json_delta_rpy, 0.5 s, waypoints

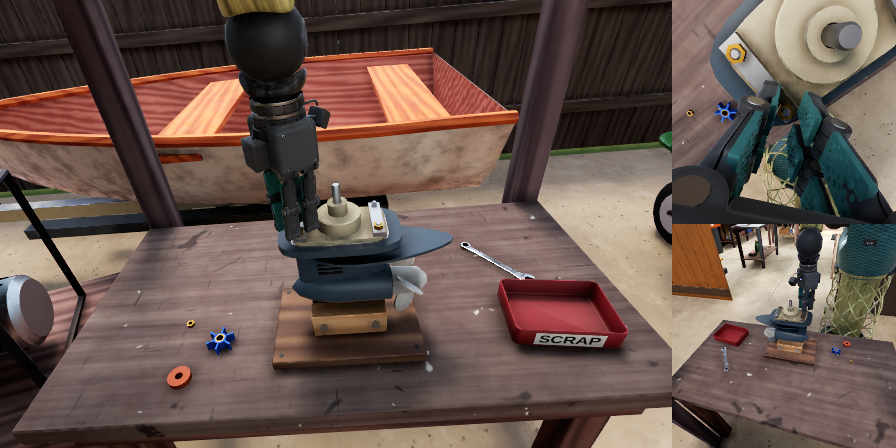R 655 -167 264, 1 0 -100, -68 -73 -1, 19. Base. Camera 236 -330 553, 80 20 -56, 20 -98 -7

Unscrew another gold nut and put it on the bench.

{"arm": {"position": {"x": 0.4, "y": -0.8, "z": -3.0}, "rotation": {"roll": -0.3, "pitch": 0.2, "yaw": -62.7}}, "base": {"forward": -0.1, "left": 0.0, "turn_left": 0.0}}
